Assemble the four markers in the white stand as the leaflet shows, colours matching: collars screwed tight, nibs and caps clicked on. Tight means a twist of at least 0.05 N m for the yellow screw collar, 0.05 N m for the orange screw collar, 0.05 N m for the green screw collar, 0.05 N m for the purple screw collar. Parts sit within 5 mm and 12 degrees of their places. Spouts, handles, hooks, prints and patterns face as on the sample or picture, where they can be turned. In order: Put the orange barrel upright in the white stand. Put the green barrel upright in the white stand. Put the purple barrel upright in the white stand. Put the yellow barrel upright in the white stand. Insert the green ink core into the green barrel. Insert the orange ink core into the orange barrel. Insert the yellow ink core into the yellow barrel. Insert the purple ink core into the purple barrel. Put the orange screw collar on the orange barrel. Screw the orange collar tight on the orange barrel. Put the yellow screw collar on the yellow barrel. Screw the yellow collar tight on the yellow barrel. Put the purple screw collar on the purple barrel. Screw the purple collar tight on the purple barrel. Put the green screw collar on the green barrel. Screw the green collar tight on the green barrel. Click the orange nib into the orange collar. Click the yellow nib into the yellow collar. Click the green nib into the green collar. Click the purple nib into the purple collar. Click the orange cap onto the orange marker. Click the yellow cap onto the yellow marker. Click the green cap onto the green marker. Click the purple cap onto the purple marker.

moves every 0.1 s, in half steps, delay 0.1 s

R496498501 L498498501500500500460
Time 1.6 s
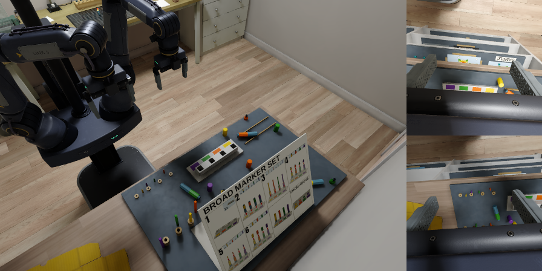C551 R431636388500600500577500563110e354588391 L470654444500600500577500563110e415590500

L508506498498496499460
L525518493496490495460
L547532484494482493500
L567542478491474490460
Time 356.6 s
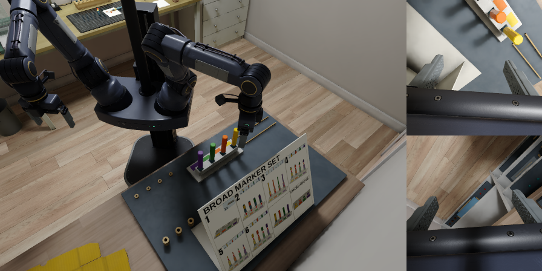C551 R369663394500600500600500491110e352587468 L534657379500600500518500598090e468597420

hold
hold
hold
hold
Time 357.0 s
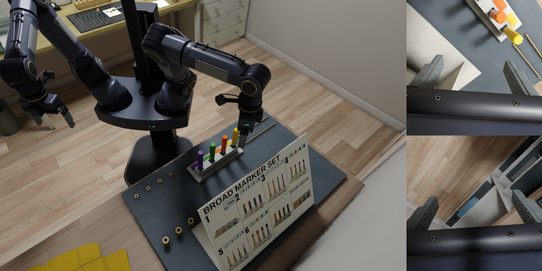C551 R369663394500600500600500491110e352587468 L534657379500600500518500598090e468597420

done
